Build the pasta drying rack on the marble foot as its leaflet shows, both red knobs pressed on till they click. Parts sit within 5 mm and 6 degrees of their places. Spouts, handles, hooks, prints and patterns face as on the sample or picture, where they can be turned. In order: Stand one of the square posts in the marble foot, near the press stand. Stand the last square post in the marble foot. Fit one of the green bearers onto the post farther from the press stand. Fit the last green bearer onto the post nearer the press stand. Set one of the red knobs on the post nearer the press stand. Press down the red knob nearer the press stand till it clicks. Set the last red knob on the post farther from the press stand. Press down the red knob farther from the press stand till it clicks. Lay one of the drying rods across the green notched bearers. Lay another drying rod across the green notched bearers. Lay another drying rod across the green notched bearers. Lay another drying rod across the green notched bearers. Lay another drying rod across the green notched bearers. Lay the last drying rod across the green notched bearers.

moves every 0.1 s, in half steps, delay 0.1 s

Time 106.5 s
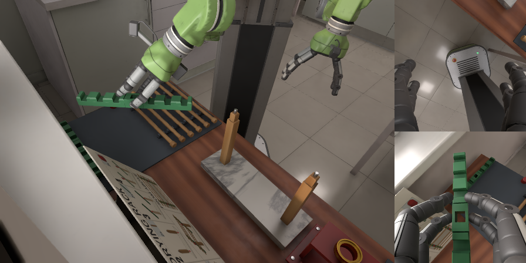C547 R473595367435575490504516599017t519482645i518515645m482520646r482481646e518582442 L593612411488599493405490531126t518574647i518426647m482426647r482574647e624583481

R591470473500464500500t500519492i500474487m500469485r500531485
R596476480500464500500t500517492i500476487m500466482r500534482
R598486492502462500500t500509495i500487493m500469484r500530484
R599492502502462500500t500503499i500496498m500477490r500522490
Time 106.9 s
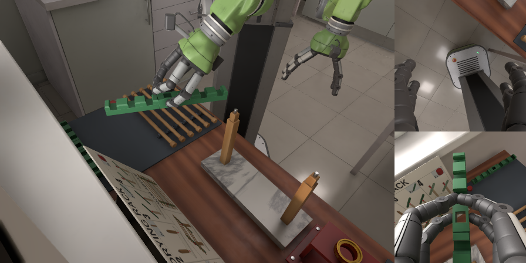C547 R493589361439575473477515596000t519492641i518503639m482519646r482483645e522581443 L593612411488599493405490531126t518574647i518426647m482426647r482574647e624583481

R599500512500464502500t500496502i500506503m500486496r500512496e515514534
R598506520498464502500t500489504i500515506m500497499r500502500e509520537 Le500500500
R595512531500466502500i500514505m500497499
R592518537500468500500t499498501i500503501m500490497r500509497
